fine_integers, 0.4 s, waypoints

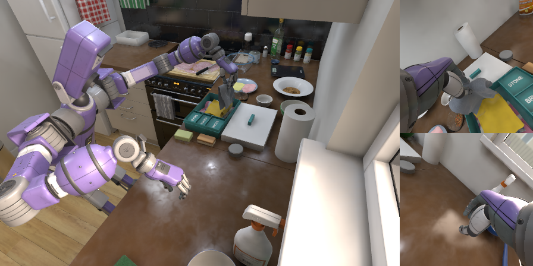R 587 -211 133, 9 1 -100, 99 9 9, 28, tips 15 25 124, 21 69 125, 4 69 125, -13 69 121. L 637 378 193, 5 -2 -100, -95 32 -5, 0, tips 15 -38 124, 22 -50 126, 5 -48 126, -12 -47 121. Base. Camera 812 -594 754, -25 71 -66, 96 29 -5
58739,-21066,13284,20776,22706,1011,2830,1508,2529,12389,2067,6853,12498,367,6866,12508,-1271,6869,12118,63720,37800,19289,-18107,25322,-668,0,1489,-3752,12437,2226,-5013,12565,476,-4803,12582,-1246,-4680,12148,0,0,0

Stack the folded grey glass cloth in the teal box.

58721,-21065,13311,20777,22709,1016,2860,1511,2454,12392,2110,6902,12486,356,6916,12512,-1269,6874,12115,53664,39939,10652,-18039,22876,-3809,0,2009,-7617,10326,1758,-2541,11269,502,-3524,11784,-1246,-4674,12149,-12,-17,-1
